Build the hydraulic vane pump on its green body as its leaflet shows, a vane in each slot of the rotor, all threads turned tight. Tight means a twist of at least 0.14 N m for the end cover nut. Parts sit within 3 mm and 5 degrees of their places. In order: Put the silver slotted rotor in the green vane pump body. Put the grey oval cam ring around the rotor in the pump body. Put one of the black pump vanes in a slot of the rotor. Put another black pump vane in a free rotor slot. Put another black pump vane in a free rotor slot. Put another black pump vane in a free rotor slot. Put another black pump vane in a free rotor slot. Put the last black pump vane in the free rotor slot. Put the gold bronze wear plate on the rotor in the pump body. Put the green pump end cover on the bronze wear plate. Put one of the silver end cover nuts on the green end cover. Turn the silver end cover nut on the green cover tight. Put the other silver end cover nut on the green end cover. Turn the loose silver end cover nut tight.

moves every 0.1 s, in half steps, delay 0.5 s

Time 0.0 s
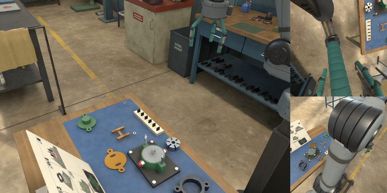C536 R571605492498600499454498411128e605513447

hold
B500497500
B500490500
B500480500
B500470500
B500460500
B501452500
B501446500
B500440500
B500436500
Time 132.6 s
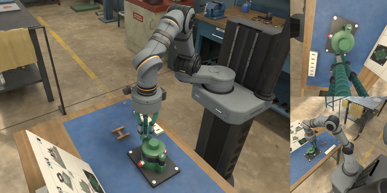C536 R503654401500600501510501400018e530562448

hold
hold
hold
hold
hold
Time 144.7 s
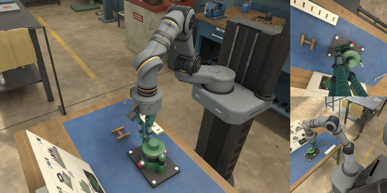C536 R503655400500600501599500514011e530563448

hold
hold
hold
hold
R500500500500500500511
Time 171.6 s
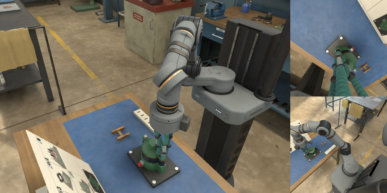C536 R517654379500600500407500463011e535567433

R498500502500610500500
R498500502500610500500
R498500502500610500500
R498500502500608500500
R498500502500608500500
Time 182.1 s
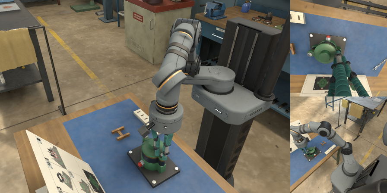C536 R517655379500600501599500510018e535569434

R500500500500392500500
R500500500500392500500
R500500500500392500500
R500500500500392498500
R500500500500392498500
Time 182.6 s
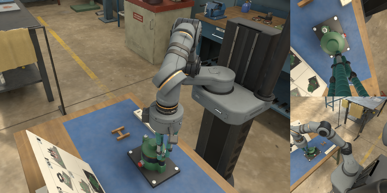C536 R517655379500600501544499590018e535568433

R500500500500392500500e500502500
R502500500500392500500
R500500500500392500500
R500500498500392500500
R500500498500392500500
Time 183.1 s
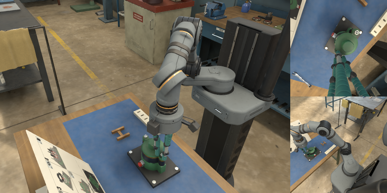C536 R517655379500600501448500585018e535567433

R500500500500392500500
R500500502500392500500
R500500500500392500500
R500500500500390500500
R500500500500392500500
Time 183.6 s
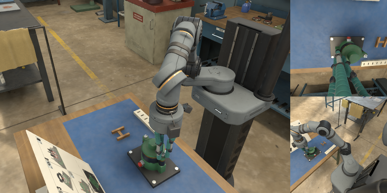C536 R517655379500600501400500502018e535567433

R500500500500392500500e498506500
R498500500500392500500
R498500502500394500500
R500500500500428500500
R502500498500470500500
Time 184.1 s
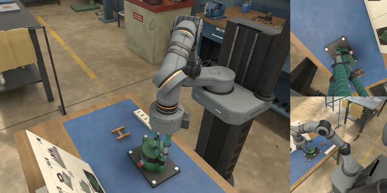C536 R517654379500600501445501416018e536566433

R500500500
hold
R500500500500502500481
hold
hold
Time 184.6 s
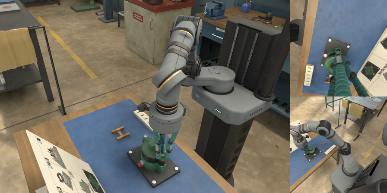C536 R517655379500600501515501401018e535567433

hold
hold
hold
hold
hold
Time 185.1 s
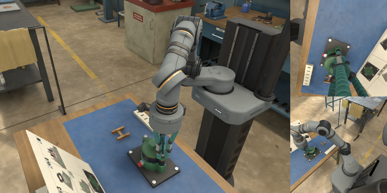C536 R517655379500600501515501401013e535567433

R498500502500502500500
R498500502500536500500
R498500502500578500500
R498500502500602500500
R498500502502610500500
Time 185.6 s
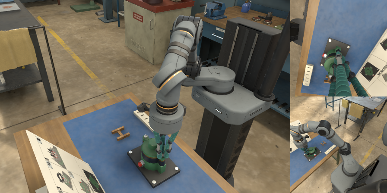C536 R517655379500600501515501401011e535567433

R498500502502610500500
R498500502502610500500e498504502
R498500502500610500500
R498500502500610500500
R498500502502610500500
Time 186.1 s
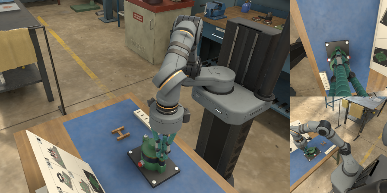C536 R517655379500600500449500414011e535566433

R498500502502610500500
R498500502500610500500e498506502
R498500502500610500500
R498500502500610500500
R498500502500610500500
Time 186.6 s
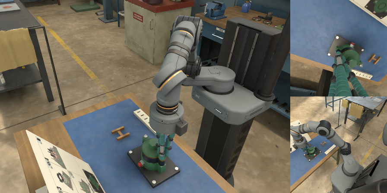C536 R517655379500600500400500497011e535567433

R498500502502610500500
R498500502502610500500e498506500
R498500502502610500500
R498500502500606500500
R498500502500584502500
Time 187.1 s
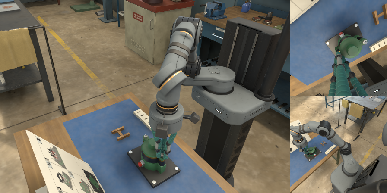C536 R517655379500600500444500583011e535567433

R498500502500556502500
R498500502500540500500
R498500502500536500500
R498500502500534500500
R498500502502534500500
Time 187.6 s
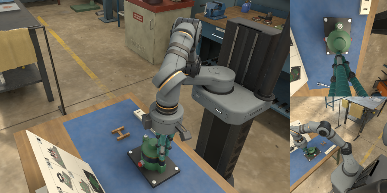C536 R517655379500600500534500594011e535568433

R498500502502534500500
R498500502500536500500e498506502
R498500502500536500500
R498500502500536500500
R498500502500536500500
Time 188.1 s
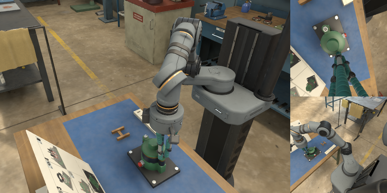C536 R517655379500600500564500577011e535568433

R498500502500534500500
R498500502502536500500
R498500502502536500500
R498500502500530500500
R500500500500494500500
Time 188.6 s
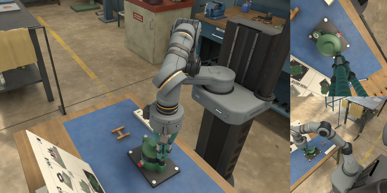C536 R517655379500600500585500552011e535569434

hold
hold
hold
hold
R500498500500498500540
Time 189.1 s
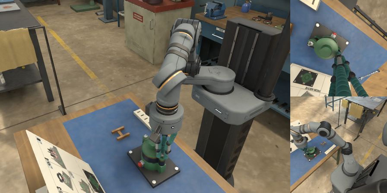C536 R517655379500600500594500535011e535569433

R500496500500498500540
R500496500500500500540
R500492500500500500540
R500480502498500500540
R500462508496500501540
R499432527493500504540
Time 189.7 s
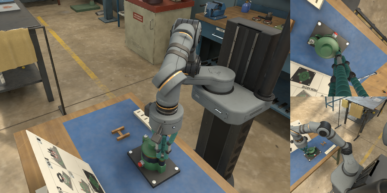C536 R517654379500600501592499538019e535569433

R499408543487500507540
R500398557481500508540
R499398566477500509538
R497406566476500511500
R496422560478500511500
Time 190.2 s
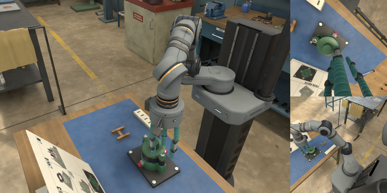C536 R517646381499600497592502538062e536565439

R491458547479500508500
R488494529483500506500
R490516510491500504500
R496518499
R499512496
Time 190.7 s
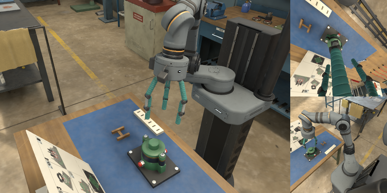C536 R517620397489597476591519536107e544553470

hold
R498500500
hold
hold
hold
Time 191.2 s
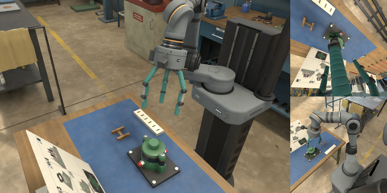C536 R515622401486594468591525534109e547552479

hold
hold
hold
hold
hold
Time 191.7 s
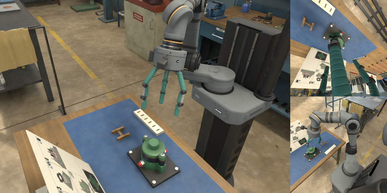C536 R515622401486594468591525534109e546552479

hold
hold
hold
hold
hold
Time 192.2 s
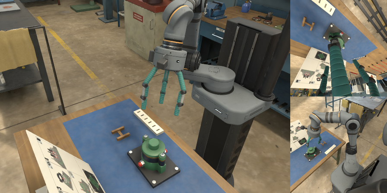C536 R515622401486594468591525534109e546552479

done
